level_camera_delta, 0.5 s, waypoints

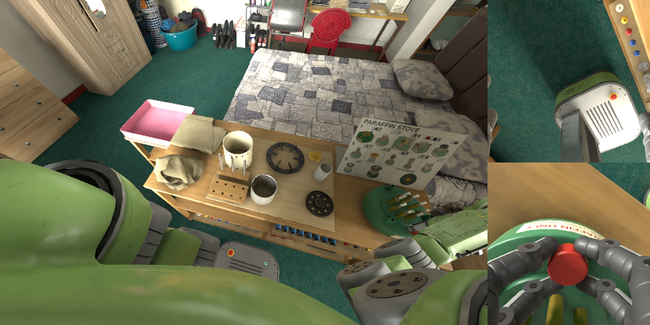R 687 692 111, 0 100 0, -95 0 -33, 12, tips 19 -16 146, 18 13 145, -18 13 145, -18 -12 145. L -497 731 117, 0 100 0, 70 0 71, 126, tips 18 74 147, 18 -74 147, -18 -74 147, -18 74 147. Base. Camera 790, 0 85 53, 100 0 0

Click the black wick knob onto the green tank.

R500497500500501500517t500493502i500510502m500510501r500489502 L500500500500500500500 B500500500
